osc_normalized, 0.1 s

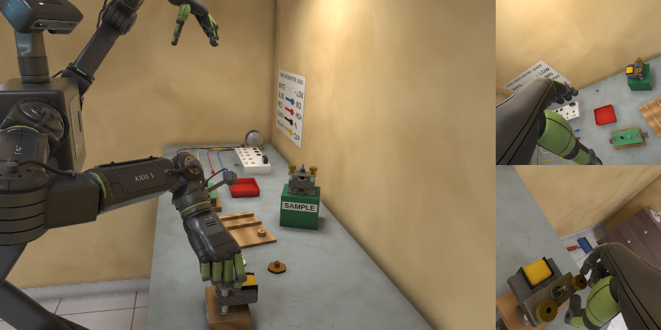R 375 -472 94, 2 -5 -100, 38 -92 5, 19, tips 16 23 107, 17 71 108, 7 44 73, -10 42 63, -22 39 59. L 421 55 516, 0 0 -100, -99 -14 0, 96, tips 15 12 123, 21 -106 124, 4 -106 125, -13 -107 122, -28 -104 102. Base. Camera 236 -1060 530, 28 91 -32, 96 -29 2

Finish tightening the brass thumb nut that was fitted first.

[-0.003, -0.006, -0.001, 0.001, 0.003, 0.152, 0.65, 0.000, 0.000, 0.000, 0.000, 0.000, 0.000, 0.000, 0.000, 0.000, 0.000, 0.000, 0.000, 0.000, 0.000, 0.000, 0.008, 0.001, -0.003, 0.000, 0.000, 0.000, -1.00, 0.000, 0.000, 0.000, 0.000, 0.000, 0.000, 0.000, 0.000, 0.000, 0.000, 0.000, 0.000, 0.000, 0.000, 0.000, 0.002, 0.000, 0.002]
